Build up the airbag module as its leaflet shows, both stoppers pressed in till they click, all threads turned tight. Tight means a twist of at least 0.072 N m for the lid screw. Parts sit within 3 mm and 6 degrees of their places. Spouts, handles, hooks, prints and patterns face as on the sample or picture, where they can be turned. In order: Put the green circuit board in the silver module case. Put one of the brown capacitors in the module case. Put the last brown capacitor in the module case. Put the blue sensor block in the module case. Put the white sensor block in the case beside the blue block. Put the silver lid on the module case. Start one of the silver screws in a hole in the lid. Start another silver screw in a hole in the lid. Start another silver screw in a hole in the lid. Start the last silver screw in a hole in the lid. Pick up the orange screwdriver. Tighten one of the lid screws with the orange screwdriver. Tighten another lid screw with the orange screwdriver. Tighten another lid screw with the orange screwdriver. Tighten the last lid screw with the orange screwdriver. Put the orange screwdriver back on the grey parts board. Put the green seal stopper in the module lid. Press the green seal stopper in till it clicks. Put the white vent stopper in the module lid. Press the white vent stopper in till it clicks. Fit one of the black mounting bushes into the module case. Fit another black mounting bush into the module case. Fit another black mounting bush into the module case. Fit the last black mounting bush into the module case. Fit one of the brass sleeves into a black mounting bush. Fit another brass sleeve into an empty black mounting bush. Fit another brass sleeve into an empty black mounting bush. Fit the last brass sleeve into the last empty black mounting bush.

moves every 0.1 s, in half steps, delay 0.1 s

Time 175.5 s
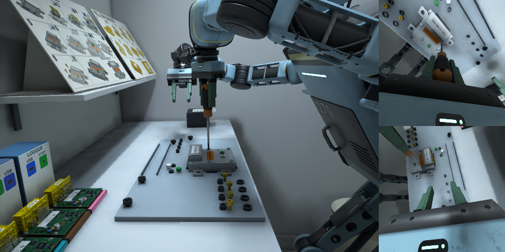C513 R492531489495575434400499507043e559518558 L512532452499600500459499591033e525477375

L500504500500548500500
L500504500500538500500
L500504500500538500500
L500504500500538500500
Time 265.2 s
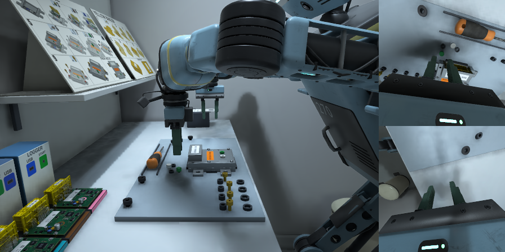C513 R519555517499600500400499507039e576509570 L489559425499600500505500600027e522493356

hold
L502514499
L502530499
L500540500
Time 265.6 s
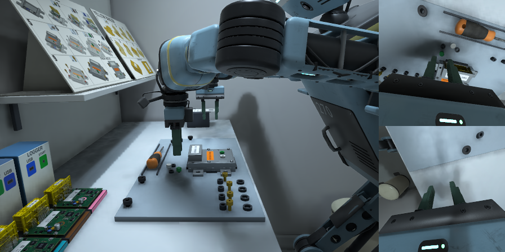C513 R519555517499600500400499508039e576509570 L489559425499600500505500600027e522493356

L500540500
L500536500
L500532500
L500522500
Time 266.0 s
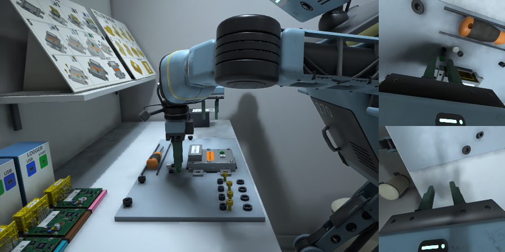C513 R519555517499600500400499508039e576509570 L489568425499600500505500600027e521498356

L500514500
L500506500
hold
L500500500500500500473
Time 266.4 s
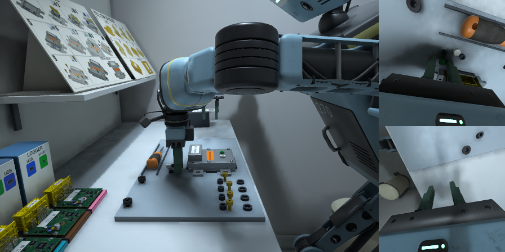C513 R519555517499600500400499508039e576509570 L489572425499600500505500600027e521500356

hold
hold
hold
hold
hold
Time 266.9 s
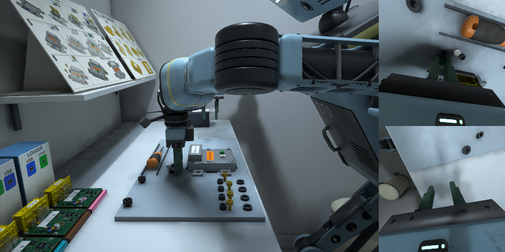C513 R519555517499600500400499508039e576509570 L489572425499600500505500600014e521500356

hold
hold
L500480500e502484499
L500458500e504470499
L503436501
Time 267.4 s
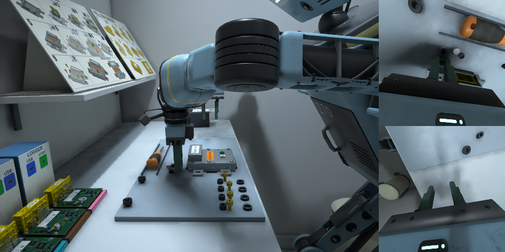C513 R519555517499600500400499508039e576509570 L489570425499600500505500600013e521499356

L511426507500504500500
L537444518500524500500
L561464531500546500500
L577484540498556501500e502482516
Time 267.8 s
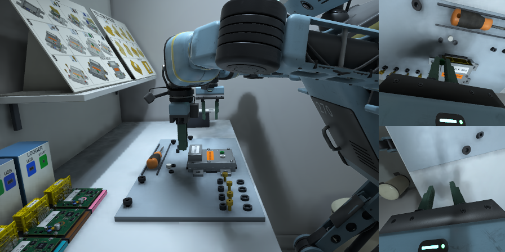C513 R519555517499600500400499508039e576509570 L493556427498600500513500599013e522492355

L583494544498558501500e500486523
L585502545499560498500e498496529
L577506540499556498500e498498529
L555512528500544500500
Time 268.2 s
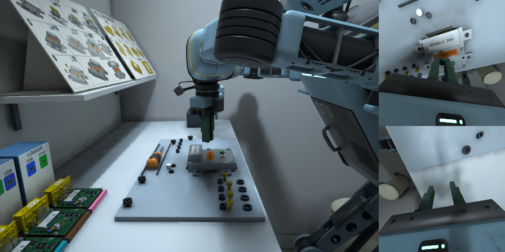C513 R519555517499600500400499508039e576509570 L512555438498600500559501581013e522489361

L537514518500532500500
L524522512501518497500
L519526510
L513524506
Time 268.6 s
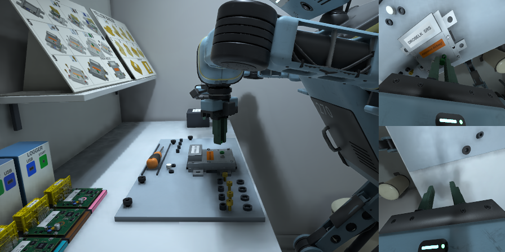C513 R519555517499600500400499508039e576509570 L520559442499600500574501567013e521491365

L505516502
L500508500
hold
hold
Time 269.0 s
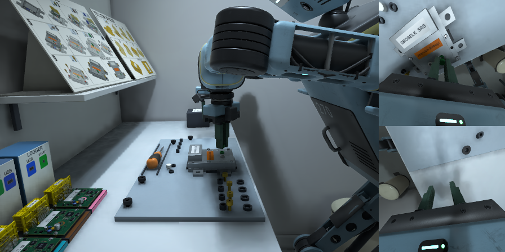C513 R519555517499600500400499508039e576509570 L521562442499600500574501567013e521493366

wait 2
L500502500
L500506500500502500500
L500510500
L500510500
L498508501
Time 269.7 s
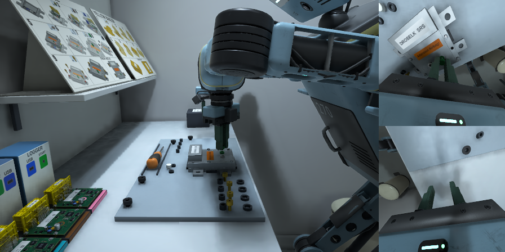C513 R519555517499600500400499508039e576509570 L521563442499600500575501566013e520494366

L500508500
L500508500
L500508500
L500506500
